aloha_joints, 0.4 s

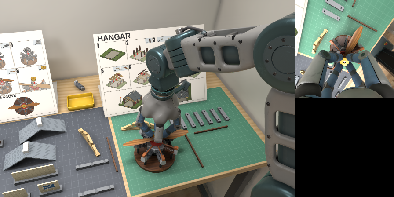R joints 22 -56 16 114 0 51 -138, 505 129 114, 0 0 -100, -99 15 0, 19, tips 0 -20 156, 19 0 157, 0 19 157, -20 0 157. Torso joints 574. Base. Camera 48 234 688, 72 -11 -68, -10 -99 5
[0.385, -0.969, 0.272, 1.985, 0.005, 0.887, -2.415, 0.12, 0.000, -0.020, 0.156, 0.019, 0.000, 0.157, 0.000, 0.019, 0.157, -0.020, 0.000, 0.157, 0.574, 0.000, 0.000, 0.000]

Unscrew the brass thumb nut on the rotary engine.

[0.398, -0.987, 0.275, 1.977, 0.006, 0.891, -2.603, 0.03, 0.000, -0.014, 0.153, 0.009, 0.000, 0.152, 0.002, 0.006, 0.150, -0.009, 0.000, 0.151, 0.574, 0.000, 0.000, 0.000]
